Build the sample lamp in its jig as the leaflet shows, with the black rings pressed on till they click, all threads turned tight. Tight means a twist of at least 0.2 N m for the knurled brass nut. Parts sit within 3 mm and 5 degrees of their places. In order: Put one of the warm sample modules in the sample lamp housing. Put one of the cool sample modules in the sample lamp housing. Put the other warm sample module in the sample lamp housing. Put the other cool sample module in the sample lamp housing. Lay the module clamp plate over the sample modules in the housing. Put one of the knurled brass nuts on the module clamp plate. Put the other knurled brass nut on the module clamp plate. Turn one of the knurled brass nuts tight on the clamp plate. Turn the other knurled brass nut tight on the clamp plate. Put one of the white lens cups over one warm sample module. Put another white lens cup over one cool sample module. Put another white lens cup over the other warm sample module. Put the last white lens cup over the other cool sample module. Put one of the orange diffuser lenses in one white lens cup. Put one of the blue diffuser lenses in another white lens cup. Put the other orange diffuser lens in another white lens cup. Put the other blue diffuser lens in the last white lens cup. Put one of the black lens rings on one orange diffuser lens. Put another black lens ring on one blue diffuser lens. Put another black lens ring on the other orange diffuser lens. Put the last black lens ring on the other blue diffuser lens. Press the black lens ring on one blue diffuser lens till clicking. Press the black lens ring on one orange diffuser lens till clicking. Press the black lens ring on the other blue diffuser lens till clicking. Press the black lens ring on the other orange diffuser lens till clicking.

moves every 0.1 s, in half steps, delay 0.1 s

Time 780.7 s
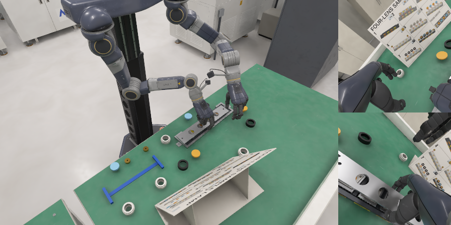C546 R537717441493600500566505425052t515515624i524582625m506582625r490540565l479539559e445679467 L565684429500600500471500596060t515491625i524416625m506415625r490460566l478461559e563653529

Rt500512499i500494500m500493499r500501500l501500500
Rt501523496i499488499m500488498r500501498l500500498
Rt502529493i499486498m499486496r500500497l500500497
Ri499486498r500500497
Rt502530493i499485498m499484497r500500497l501501498
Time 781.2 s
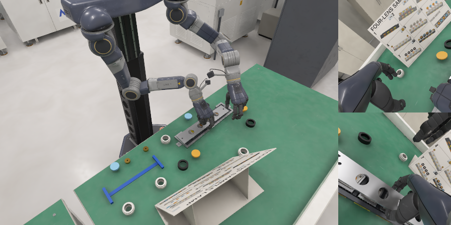C546 R537717441493600500566505425050t515516624i524581625m506581625r490541563l479539556e445679467 L565684429500600500471500596060t515491625i524416625m506415625r490460566l478461559e563653529

Rt502529493m500484497l501501498
Rr500500497l500501498
R496496500500500498500
R496492500500500496500r500501497l500500498
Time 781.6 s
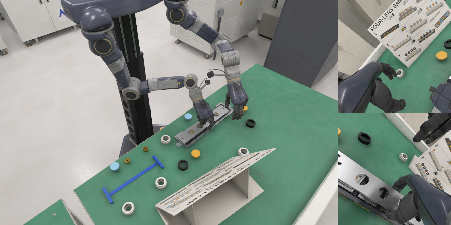C546 R537717441493600500566505425050t515516625i524581625m506581625r490541559l479540554e445680467 L565684429500600500471500596060t515491625i524416625m506415625r490460566l478461559e563653529

R498486500500500494500
R498482502500500494500l500501498
R498482502500498494500r499501499
R498484504500498494500
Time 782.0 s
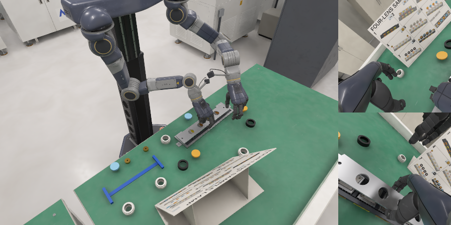C546 R537715441497600500566502425050t515516625i524581625m506581625r491542557l479541552e443680466 L565684429500600500471500596060t515491625i524416625m506415625r490460566l478461559e563653529

R502486510
R506492518500500498500
R509498522
R511500520
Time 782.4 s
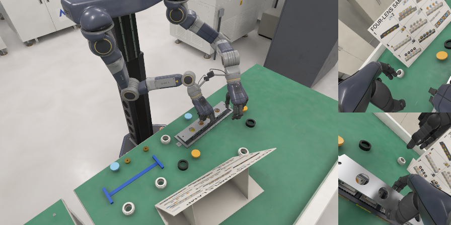C546 R538713444500600500567501426050t515516625i524581625m506581625r490542557l478542551e444680467 L565684429500600500471500596060t515491625i524416625m506415625r490460566l478461559e563653529

R508500516
hold
hold
R496496500
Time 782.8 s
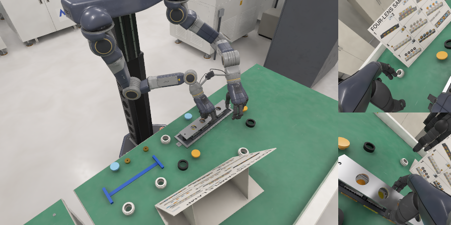C546 R540713447499600500567501426050t515516625i524581625m506581625r490542557l478542551e445679467 L565684429499600500471500596060t515491625i524416625m506415625r490460566l478461559e563653529

hold
R498498500
R498502500498500500500
R496504498
